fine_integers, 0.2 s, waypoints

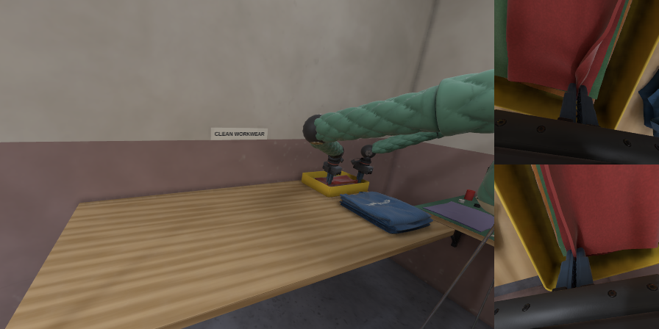R 873 -345 61, 10 1 -99, 99 -1 10, 3. L 889 -99 70, 12 -7 -99, -99 -1 -12, 4. Base. Camera -80 924 531, 87 -40 -28, -40 -91 7
87261,-34465,6102,21764,21653,1210,274,88926,-9873,7018,-21947,21913,-2068,397,0,0,0

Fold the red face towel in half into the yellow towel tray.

87238,-34378,6096,21718,21619,1148,1474,88806,-9828,7034,-21956,21903,-2071,1597,-1,6,0
